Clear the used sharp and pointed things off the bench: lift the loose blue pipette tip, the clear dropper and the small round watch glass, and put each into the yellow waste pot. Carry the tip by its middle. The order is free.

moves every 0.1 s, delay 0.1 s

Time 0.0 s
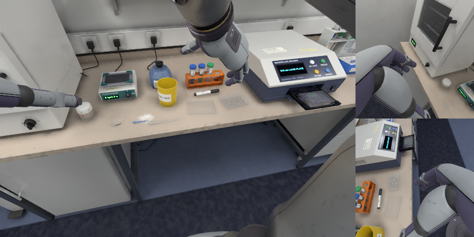C545 R518550347475570567593537495106t516488636i528615637m506616638r482616634 L446542296502569573599491506105t517512636i528385637m506384638r482384634

hold
Rm500498500
Rm500480500r501490502
Rm500458495r504459498
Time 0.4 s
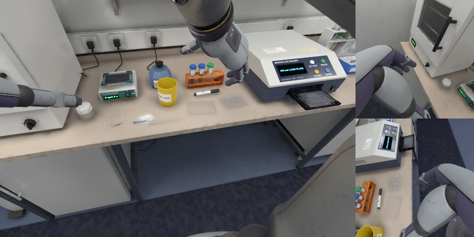C545 R518550347475570567593537495106t516488636i528615637m505615638r482616634 L446542296502569573599491506105t517512636i528385637m506384638r482384634

Rm500437476r506432479
Rm500443461r505434459
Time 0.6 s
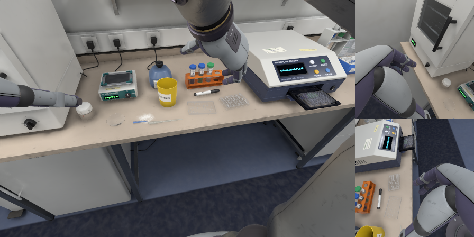C545 R518550347475570567593537495100t516488636i528615637m506593638r484599636 L446542296502569573599491506105t517512636i528385637m506384638r482384634

Rm500467468r503462465
Rr501485476
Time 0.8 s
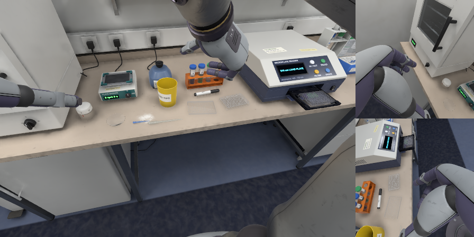C545 R518550347475570567593537495074t516488636i528615637m506542608r489540606 L446542296502569573599491506105t517512636i528385637m506384638r482384634

Rm500497495r500495488
Ri500499500r500497493
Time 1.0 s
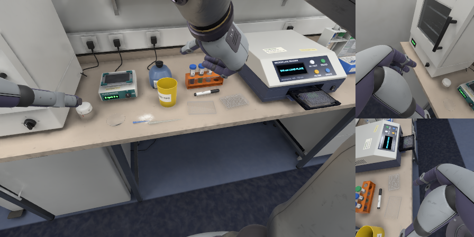C545 R518550347475570567593537495072t517488636i528615637m505537600r489533593 L446542296502569573599491506105t517512636i528385637m505384638r482384634

R496506503499497498500t500506501i499494501
R490515506497493495500t500511501i499489501
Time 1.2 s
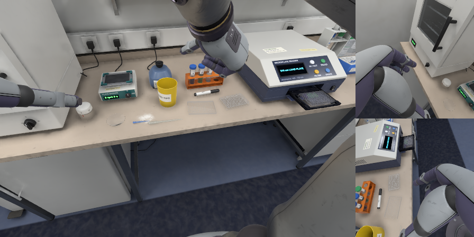C545 R518550348475570567593537496071t517488636i528614638m506536599r489531589 L446542296502569573599491506105t517512636i528385637m506384638r482384634

R484524511496488492500t500513501i499487501
R479530514495484490500t500512500i499489500
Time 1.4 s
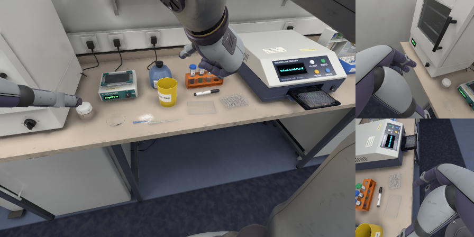C545 R515554349474573563595532501058t517496637i527606639m505536599r489531589 L446542296502569573599491506105t517512636i528385637m506384638r482384634

R476535516494482489500t500510498i499490497
R474538517493481488500t500510491i499490490
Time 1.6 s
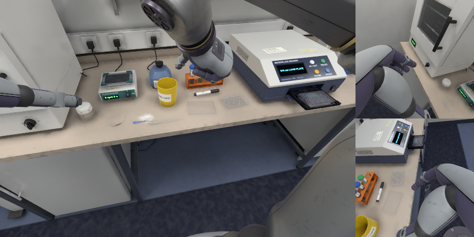C545 R511560352473576558596527510049t517502637i527600639m506536599r489531589 L446542296502569573599491506105t517512636i528385637m506384638r482384634

R473539518493480488500t500512483i499489481
R473539517493480488500t500512482i499488479
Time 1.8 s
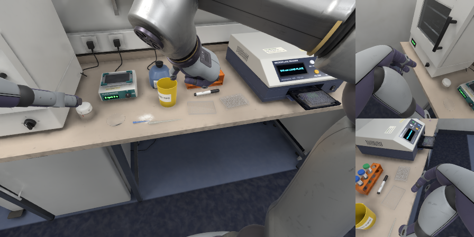C545 R503570356473583548595517525035t517512631i526591632m506536599r489531589 L446542296502568573599491506105t517512636i528385637m505384638r482384634

R473539517493480487500t500511487i499489486
R472539518493480487500t500509492i499489494
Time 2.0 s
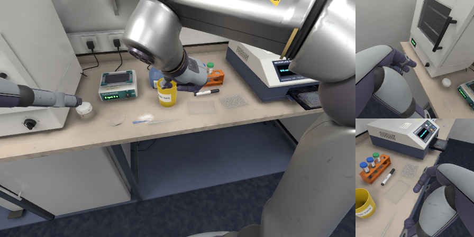C545 R499577359474587542593511536026t517518621i526584620m505536599r489531589 L446542296502568573599491506105t517512636i528385637m505384638r482384634

R472538517493481488500t500501499i500501500
R473538517494481488500t501506498i500496498m500499498r500499497
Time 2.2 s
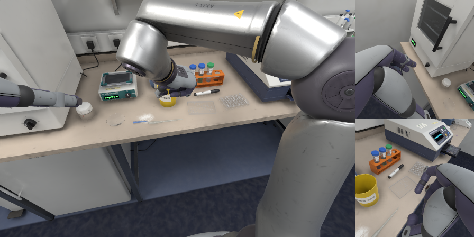C545 R491588363478593531585503552014t517526615i525576614m506536599r489531589 L446542296502568573599491506105t517512636i528385637m505384638r482384634

R472538517494480488500t500502498i500496499m500501500r500500499
R472539517493480489500t500503498m500501500
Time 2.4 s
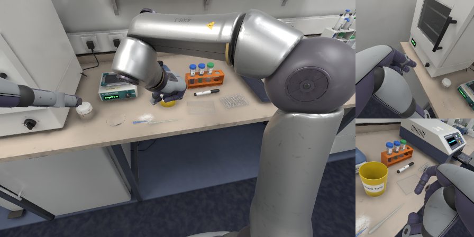C545 R487594366482595525579499561015t518525615i526578615m505536598r489530588 L446542296502568573599491506105t517512636i528385637m505384638r482384634

R471540518493480488500t500502499i500497499m500501500
R471539517494480488500t500508497i499492496m500498495r500499496
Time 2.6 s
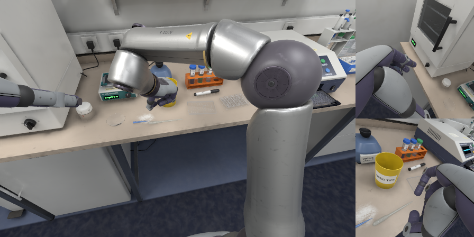C545 R480605370489598516566495575010t517528613i525573614m506537598r489531587 L446542296502568573599491506105t517512636i528385637m505384638r482384634

R470540517494480488500t500501500i500499500m500499500r500500501
R472539517494481488500i500503502m500500502
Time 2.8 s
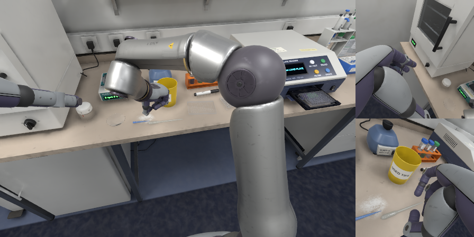C545 R475612373496599511556493583006t518531612i525570612m505536597r489530586 L446542296502568573599491506105t517512636i528385637m506384638r482384634

R473538516494482489500
R475535514494483490500i500502501
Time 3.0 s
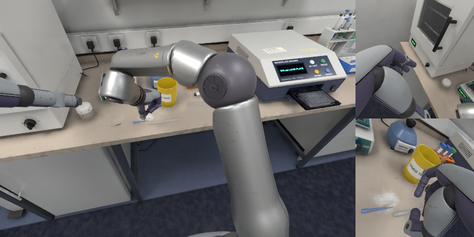C545 R467623377506600505539493592007t518531613i525572613m506536598r489530588 L446542296502568573599491506105t517512636i528385637m506384638r482384634

R481531511496486492500t500499500
R490528506498490495500
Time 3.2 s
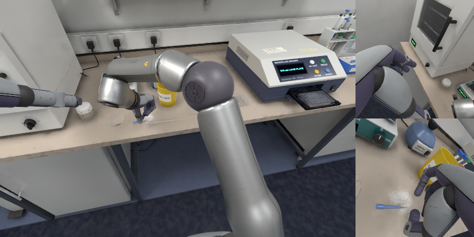C545 R463629379512599502530495595008t517530613i525573614m505536598r489531588 L446542296502568573599491506105t517512636i528385637m506384638r482384634

R497519502499495497500
hold
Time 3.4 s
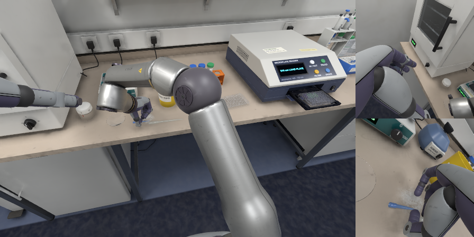C545 R461635381516599501522495598009t517530613i525573614m505536598r489531588 L446542296502568573599491506105t517512636i528385637m506384638r482384634

hold
R500499500
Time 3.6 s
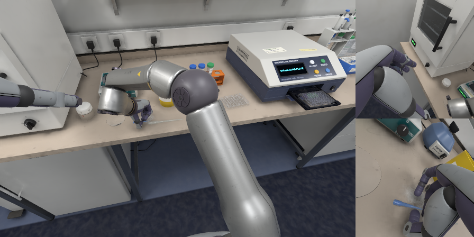C545 R461637381518598501520496598009t517529613i525573614m505536598r489531588 L446542296502569573599491506105t517512636i528385637m505384638r482384634

hold
hold
R499502498
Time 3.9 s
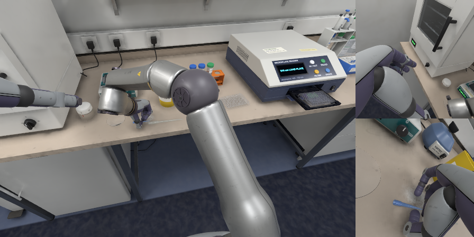C545 R461637381518598501520495598009t517529613i525573614m506536598r489531588 L446542296502569573599491506105t517512636i528385637m506384638r482384634

R499504497500500501500
R500505498
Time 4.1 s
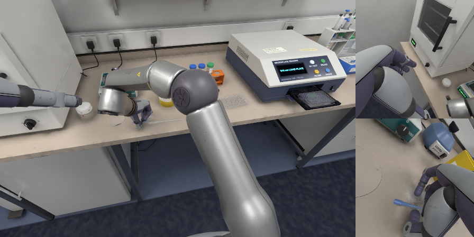C545 R461638380517599501520496598009t517529613i525573614m506536598r489531588 L446542296502569573599491506105t517512636i528385637m506384638r482384634

R501505500
R500506500
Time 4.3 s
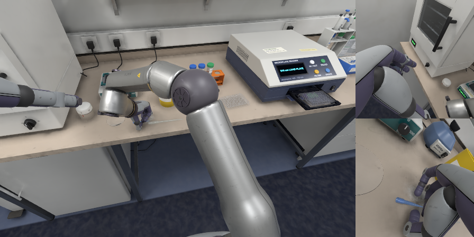C545 R461639380517599501520495598008t517529613i525572613m506536598r489531588 L446542296502569573599491506105t517512636i528385637m505384638r482384634

R500500500
R500499499i500501502
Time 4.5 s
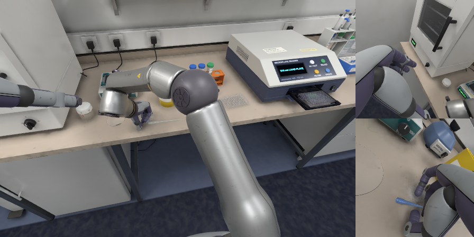C545 R461639380517599501521495598008t517529613i525572613m505536598r489531588 L446542296502569573599491506105t517512636i528385637m505384638r482384634

hold
hold
hold
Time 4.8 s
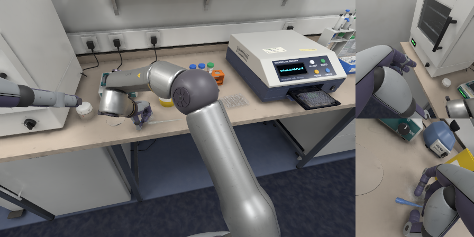C545 R461638380517599501520496598009t517529613i525573614m505536598r489531588 L446542296502569573599491506105t517512636i528385637m505384638r482384634

hold
Rt500504500i500496500
Rt500505500i500495500
Ri500495500
